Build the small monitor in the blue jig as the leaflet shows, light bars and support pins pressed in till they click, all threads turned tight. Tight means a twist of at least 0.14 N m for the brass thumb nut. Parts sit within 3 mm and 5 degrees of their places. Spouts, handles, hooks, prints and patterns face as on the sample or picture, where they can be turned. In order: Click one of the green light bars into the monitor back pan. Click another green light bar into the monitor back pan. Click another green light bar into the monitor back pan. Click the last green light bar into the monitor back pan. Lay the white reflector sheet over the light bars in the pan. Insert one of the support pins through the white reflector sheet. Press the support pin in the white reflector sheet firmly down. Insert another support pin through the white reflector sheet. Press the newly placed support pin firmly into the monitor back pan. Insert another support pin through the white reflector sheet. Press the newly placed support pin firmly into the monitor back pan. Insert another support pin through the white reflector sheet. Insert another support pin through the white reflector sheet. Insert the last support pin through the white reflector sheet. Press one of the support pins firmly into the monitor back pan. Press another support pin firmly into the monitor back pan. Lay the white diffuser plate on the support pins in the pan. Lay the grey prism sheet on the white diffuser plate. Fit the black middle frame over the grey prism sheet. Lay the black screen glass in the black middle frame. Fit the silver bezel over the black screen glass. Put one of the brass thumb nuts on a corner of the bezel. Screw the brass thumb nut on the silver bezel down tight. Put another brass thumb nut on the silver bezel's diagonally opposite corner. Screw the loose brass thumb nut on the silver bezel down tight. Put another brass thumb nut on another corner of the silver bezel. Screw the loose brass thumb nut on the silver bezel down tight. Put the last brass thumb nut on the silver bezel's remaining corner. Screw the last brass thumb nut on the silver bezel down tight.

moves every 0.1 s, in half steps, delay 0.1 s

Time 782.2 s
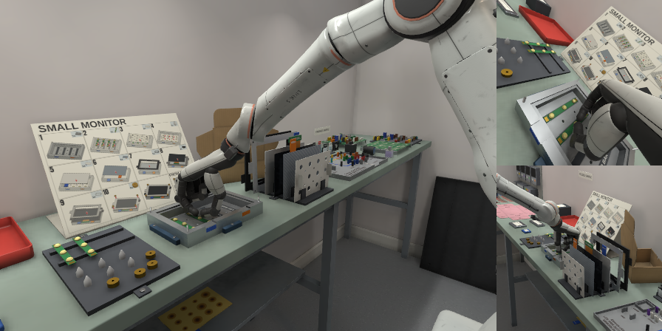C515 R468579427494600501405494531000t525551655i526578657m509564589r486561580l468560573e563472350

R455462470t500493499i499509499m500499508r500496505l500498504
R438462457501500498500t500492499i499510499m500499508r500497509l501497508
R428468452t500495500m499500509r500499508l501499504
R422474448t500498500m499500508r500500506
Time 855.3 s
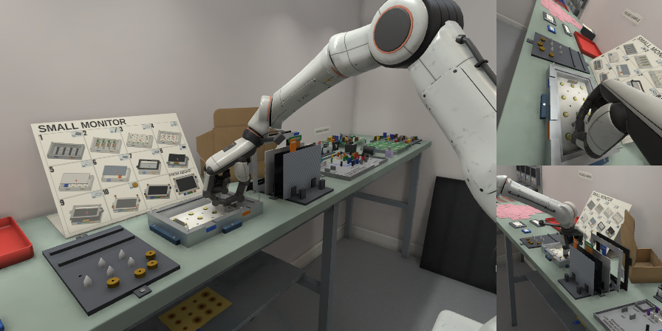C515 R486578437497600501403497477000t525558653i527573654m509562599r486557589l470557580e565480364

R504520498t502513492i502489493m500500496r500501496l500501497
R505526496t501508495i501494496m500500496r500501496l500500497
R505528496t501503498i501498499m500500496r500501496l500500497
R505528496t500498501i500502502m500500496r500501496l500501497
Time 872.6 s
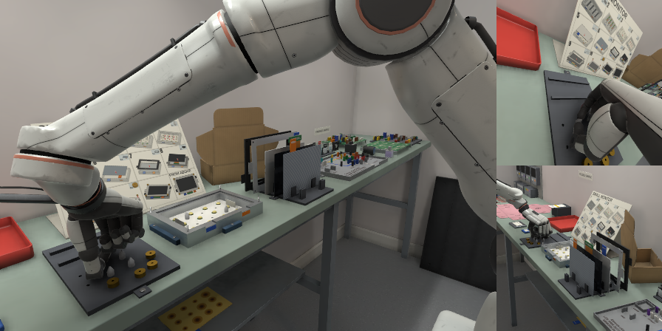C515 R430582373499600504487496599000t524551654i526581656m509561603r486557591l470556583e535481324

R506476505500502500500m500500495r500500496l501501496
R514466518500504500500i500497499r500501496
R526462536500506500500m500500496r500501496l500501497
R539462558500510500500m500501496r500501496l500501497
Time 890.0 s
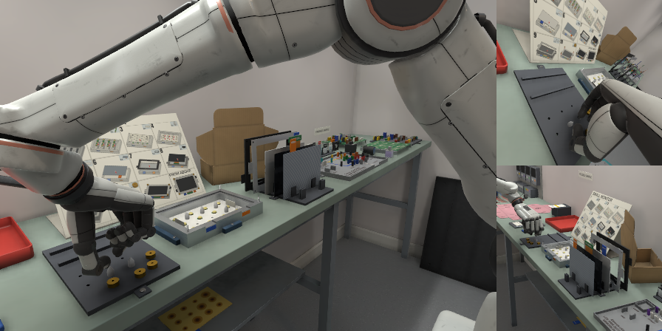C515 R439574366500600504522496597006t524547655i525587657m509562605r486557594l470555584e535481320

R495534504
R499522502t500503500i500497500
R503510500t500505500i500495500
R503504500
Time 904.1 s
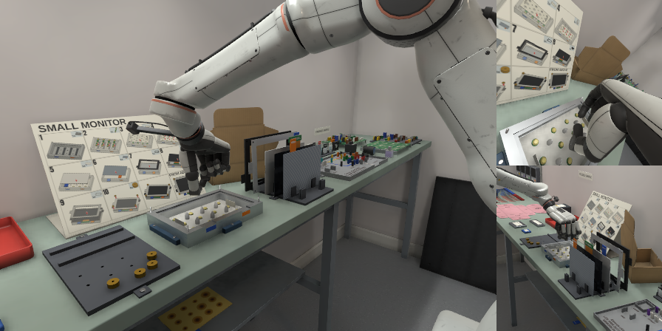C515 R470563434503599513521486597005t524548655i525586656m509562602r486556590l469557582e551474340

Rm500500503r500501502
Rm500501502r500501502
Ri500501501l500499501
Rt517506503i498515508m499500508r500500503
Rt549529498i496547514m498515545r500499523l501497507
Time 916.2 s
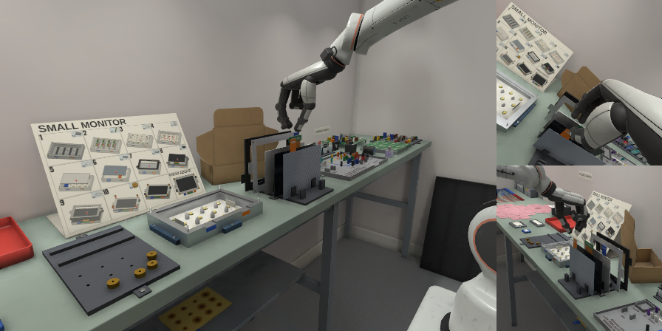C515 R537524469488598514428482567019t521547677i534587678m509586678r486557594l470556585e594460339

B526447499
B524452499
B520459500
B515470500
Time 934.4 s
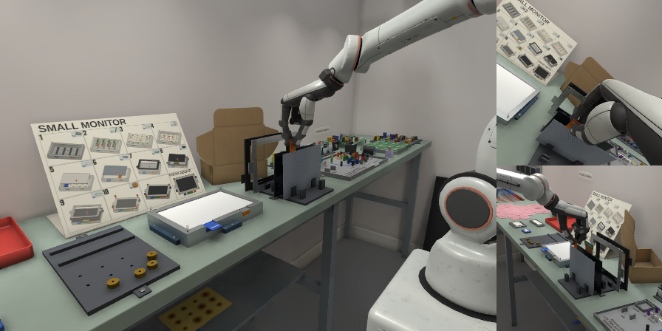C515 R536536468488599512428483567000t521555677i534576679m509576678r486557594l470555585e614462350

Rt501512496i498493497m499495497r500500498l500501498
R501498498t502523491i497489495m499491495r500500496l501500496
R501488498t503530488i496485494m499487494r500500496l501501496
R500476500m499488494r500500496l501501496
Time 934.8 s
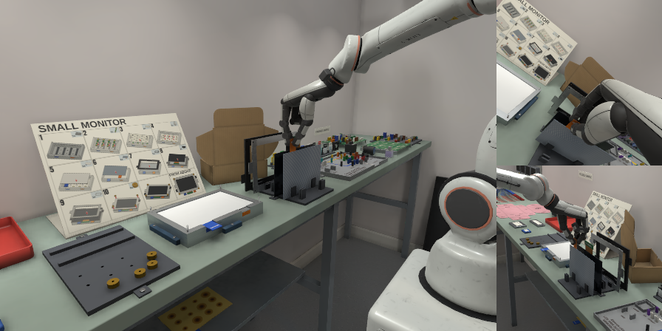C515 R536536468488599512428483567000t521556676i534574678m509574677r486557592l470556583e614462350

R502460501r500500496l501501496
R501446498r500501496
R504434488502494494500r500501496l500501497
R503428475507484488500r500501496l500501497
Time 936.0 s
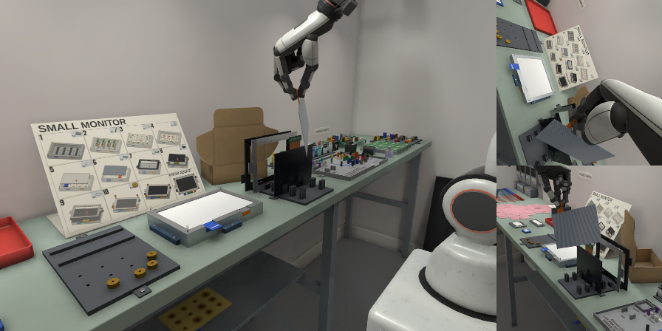C515 R536500450511593535403502526000t521557676i534573678m509574677r486560580l469559573e623464346

R469480458518456471500
R468488459520454473500
R468494462519454474500
R469500465519454474500
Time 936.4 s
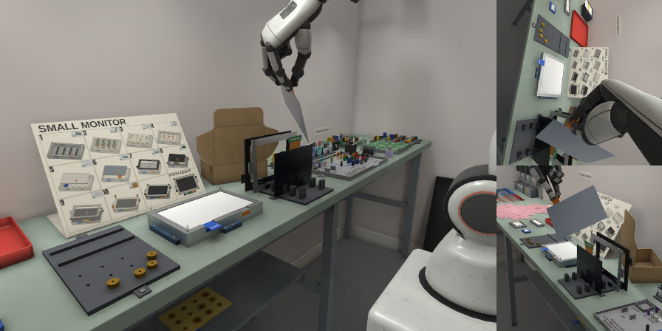C515 R529494441516583554403523494000t521557676i534573678m509574677r486560580l469560573e625463351

R466506465519454474500
R466510468518454476500
R468516472519454477500
R470522473519454477500
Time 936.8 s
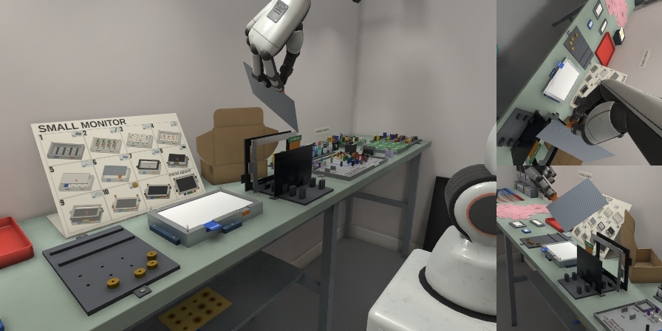C515 R521494434508568572419547465000t521557676i534573678m509574677r486560580l469560573e625463356

R470528473519454477500
R472532477521454478500
R474538478521454478500
R475544479521454478500
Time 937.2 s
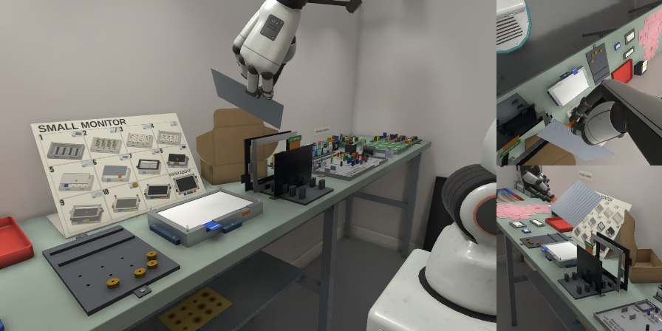C515 R513499429492555583445567450000t521557676i534573678m509574677r486560580l469560573e626462359

R477550483521454478500
R481556486520454480500
R485566487520454480500
R488574489520452480500
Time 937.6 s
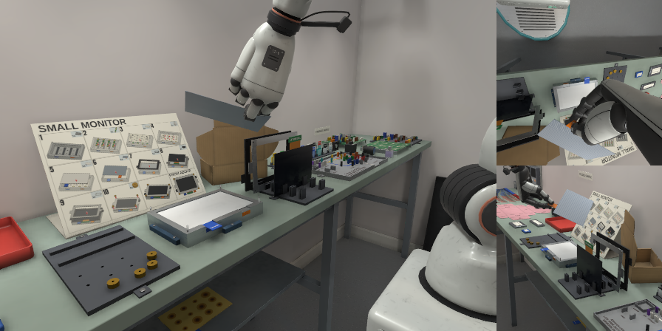C515 R507508425474545585473581448000t521557676i534573678m509574677r486560580l469560573e627462361

R493584492520452480500
R498594493521454481500
R505602496520458483500
R513602499516462485500
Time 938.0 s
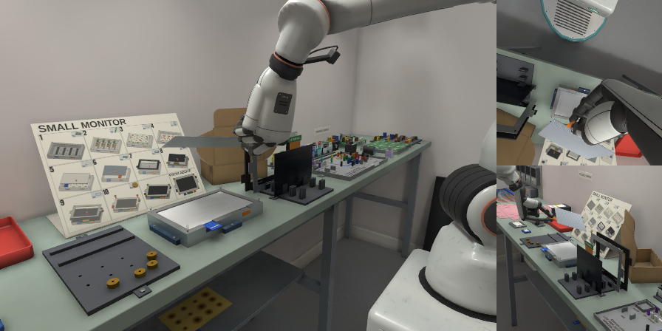C515 R502528422448537577507592461000t521557676i534573678m509574677r486560580l469560573e629463361

R516596502512468487500
R518588503510476490500
R513574502505486494500
R507556500
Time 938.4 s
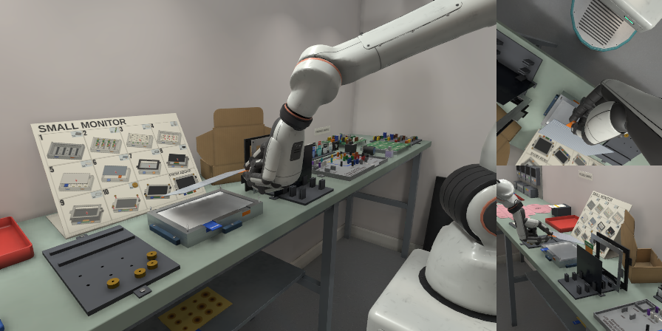C515 R504549422434534567525594476000t521558676i534573678m509575678r486560580l469560573e629463361

R502536501
R502524501
R502510501500500500500
R503502500t504527489i495485493m499487493r499501499
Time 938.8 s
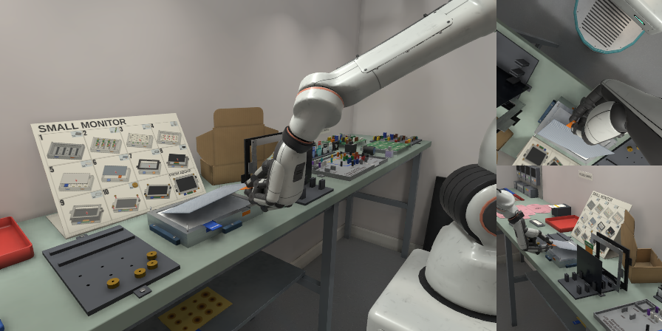C515 R504559422433535565526594477000t521558676i534573678m509575678r486560580l469560573e626462361

hold
hold
hold
hold
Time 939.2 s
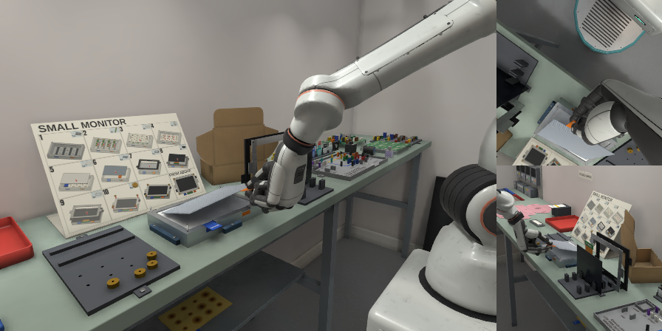C515 R504559422433534565526594478000t521558676i533573678m509575678r485561580l469560573e626462361

R500498503
hold
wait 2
R498504506498498503500
R496510509495498506500
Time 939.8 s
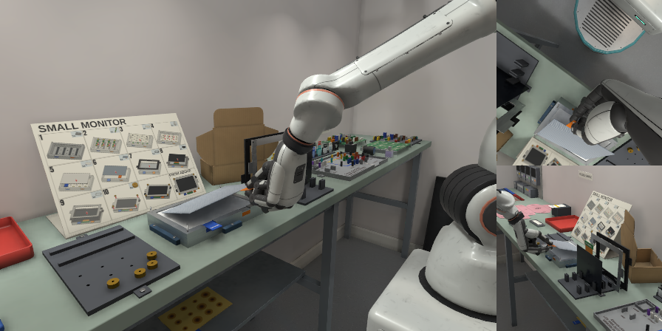C515 R504559422433535565526594477000t521558676i533573678m509575678r485561580l469560573e626462361

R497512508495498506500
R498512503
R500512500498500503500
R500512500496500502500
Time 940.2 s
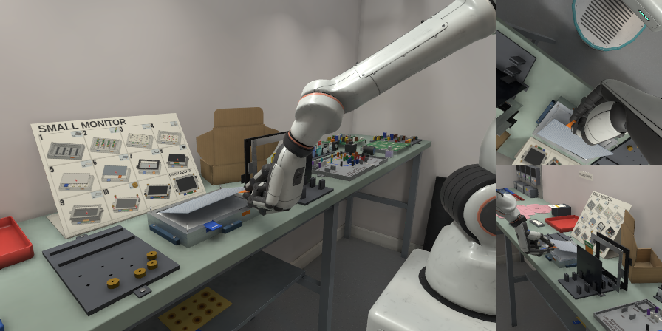C515 R503561423430534563523594475000t521558676i533573678m509575678r485561579l469560573e625462361

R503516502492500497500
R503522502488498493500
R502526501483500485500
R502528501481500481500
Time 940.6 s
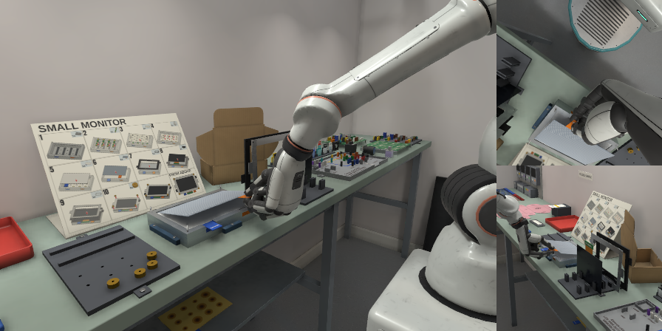C515 R503565423431538561524592470000t521558676i533573678m509575678r485561579l469560573e622462361

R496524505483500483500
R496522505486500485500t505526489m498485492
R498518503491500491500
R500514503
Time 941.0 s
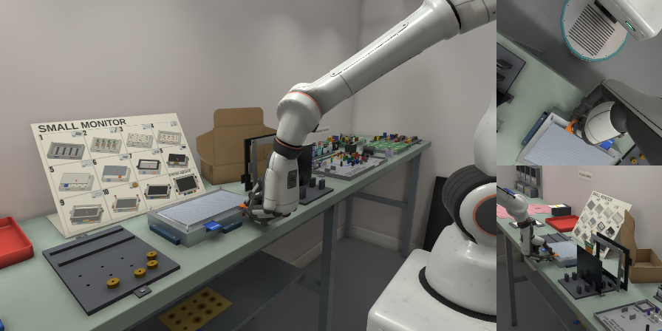C515 R503572423437554556536584459000t521558676i534574678m509576678r485561579l469560573e613460364

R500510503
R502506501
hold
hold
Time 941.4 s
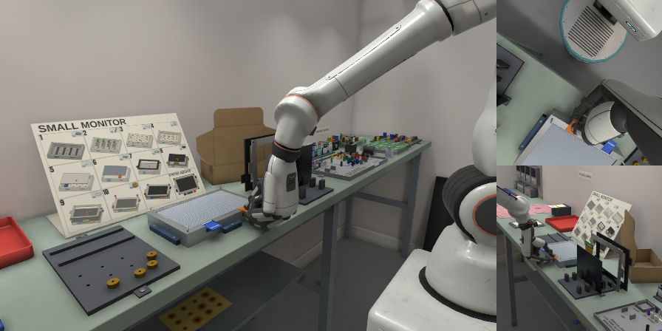C515 R503574424437554555536584459000t521558675i534575678m508576679r485561579l469560573e611460364

Rt503513496i498491497m500492496
Rt500501500i500499500m500499500
Rt500499500i500501500m500501500
Rt500499500i500501500m499502500
Rt500499499i499502499m500502499
Rt500498499i499502499m500503499
Rt501491500i500511499m500508499r500498505l501497503
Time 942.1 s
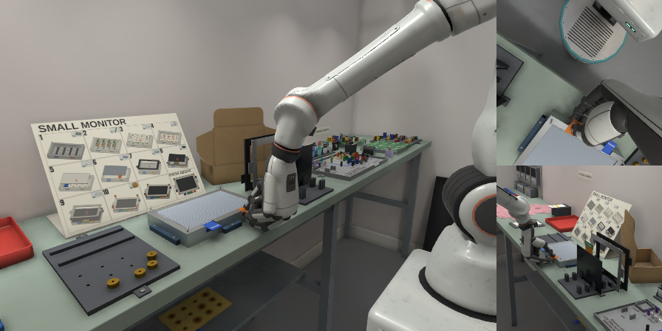C515 R503574424437555555536583458002t520555676i534577679m508579679r485561579l469560573e611460364

Rt501489501i500510500l500498504
Ri500507500m500506500r500498510l501497508
Rt501498500m501506501r500499507l501499505
Rt500502500m501507502r500500505
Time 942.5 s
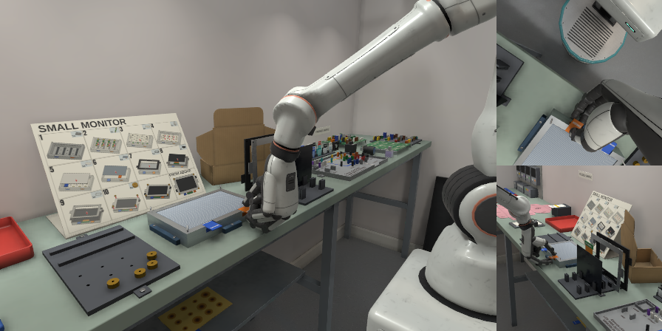C515 R503574424437555555537583458018t521546676i533587678m508582677r485559584l469557576e611460364

Rr500500503l501500502
R504502498m501508502r500500503l501500502
R509502494m501508502l501500502
R517500487m501509503r500499502l500500502
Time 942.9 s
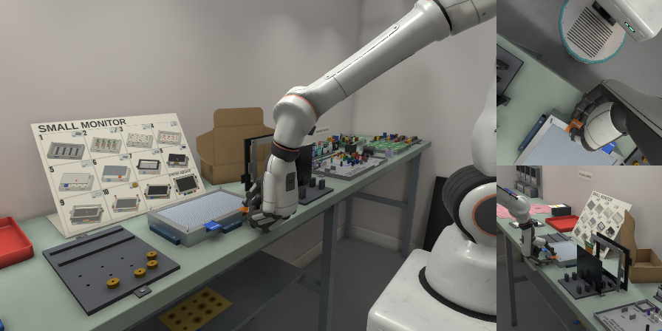C515 R503574423437555555536583458018t521546676i533587678m509583676r486558592l469556582e611460364

R525498479l500500502
R533488472m501509503
R540474465l501499501
R536468467m500502501
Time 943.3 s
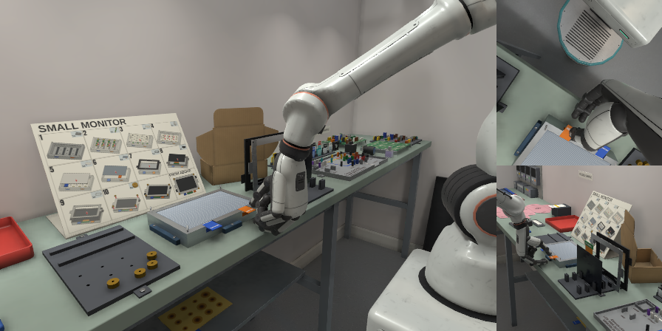C515 R509572418437555555537583458022t521547676i533587678m510592679r486557593l469556584e617461362

R526472474m499495499
R515482486m499494498
hold
hold
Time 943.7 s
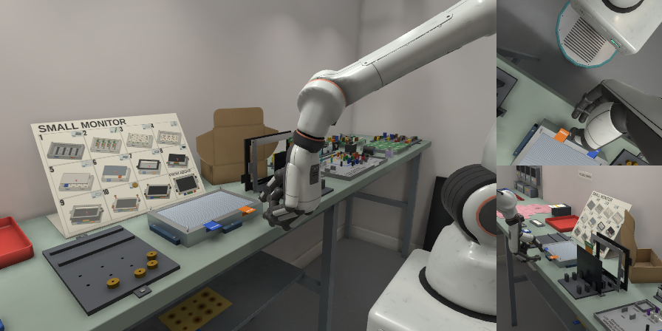C515 R514567414437555555536583458020t521546676i533587678m509588678r486557594l470555584e628463359

R502500501m500499500
hold
R504496505497504500500
R507492510494510501500
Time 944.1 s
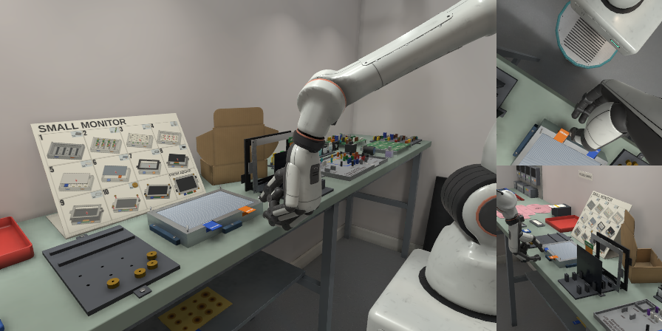C515 R514567414437555555536583458019t521546676i533587678m509587678r486557594l470555584e628463359

R514486518490522500500
R522478531484536501500
R529474541480544500500
R533470546477548501500
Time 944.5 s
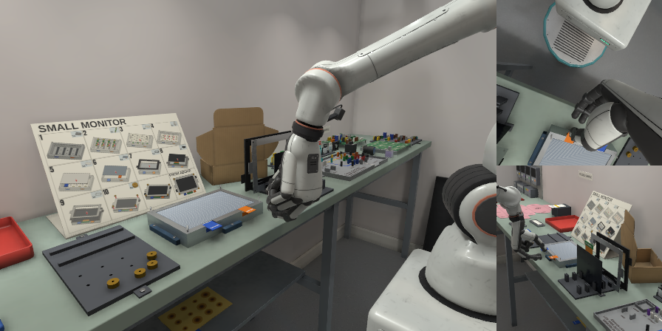C515 R518563419449560561526579444019t521546676i533587678m509587678r486557594l470555584e627463358

R533470549477550501500
R532470551477550501500
R534470552477550501500
R536470556477550501500
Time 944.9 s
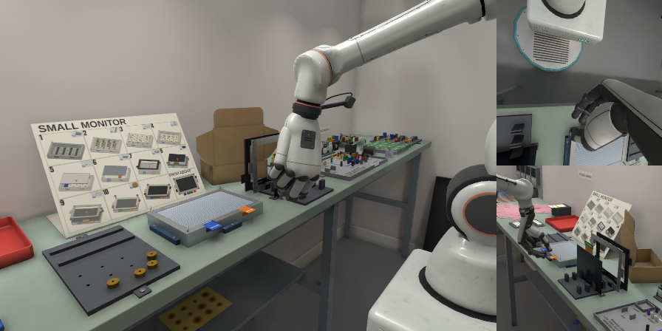C515 R527557430472572563500566425019t521546676i533587678m509587678r486557594l470555584e622462356

R536470556477548501500
R536470559476550502500
R536472559477550501500
R538472563477550501500
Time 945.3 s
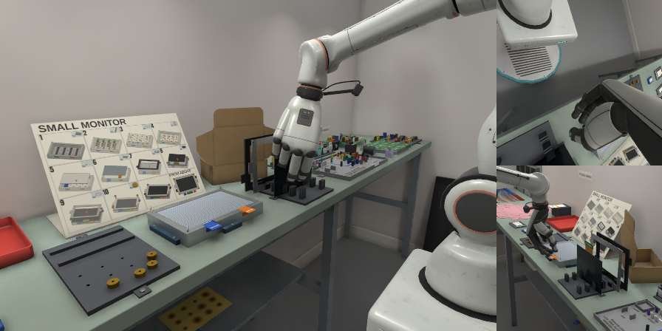C515 R536551442493584555469550419019t521546676i533587678m509587678r486557594l470555584e614461358

R537472564476548502500
R539474566474548501500
R538476567474548501500
R538476567474548501500
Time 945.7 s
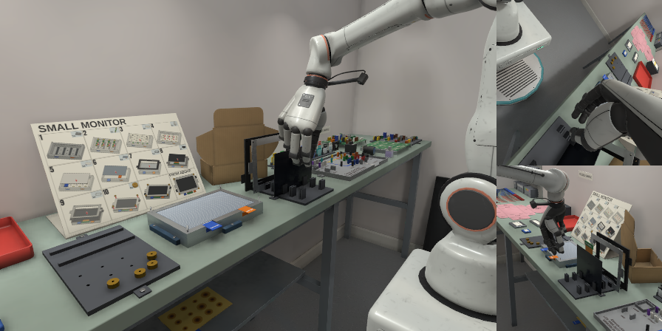C515 R546546454508593536440533427019t521546676i533587678m509587678r486557594l470555584e606460367

R538478567474546501500
R536480569473546503500
R535482570473546503500
R534482572472546504500
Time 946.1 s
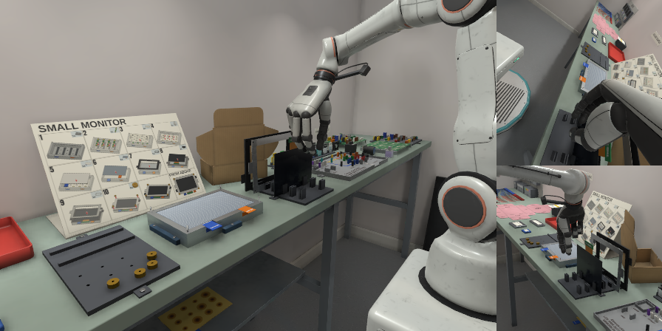C515 R554541468513599510416517448019t521546676i533587678m509587678r486557594l470555584e601462383

R532486571472544504500
R531488570471544506500
R528490570471542506500
R525492571471542506500
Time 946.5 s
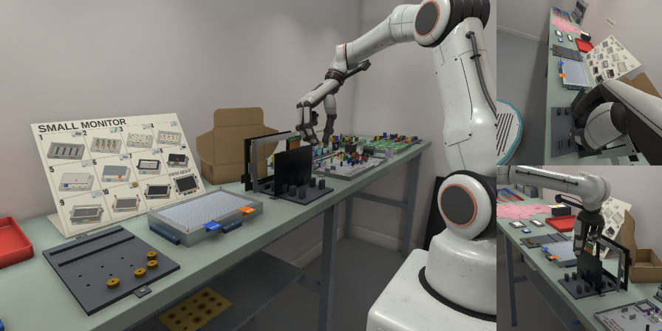C515 R561537482507598483403503477019t521546676i533587678m509587678r486557594l470555584e601468402

R522496571469542509500
R521500570467542511500
R518502570467542511500
R512504568467540511500
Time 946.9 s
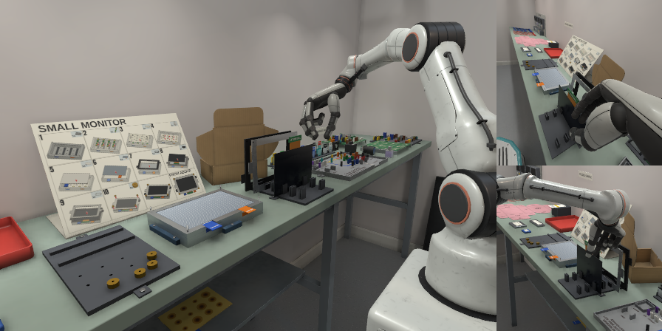C515 R565536497491591459401494510019t521546676i533587678m509587678r486557594l470555584e605478420

R508508568468538514500
R503514567467538515500
R497516565465538517500
R492520566464538518500
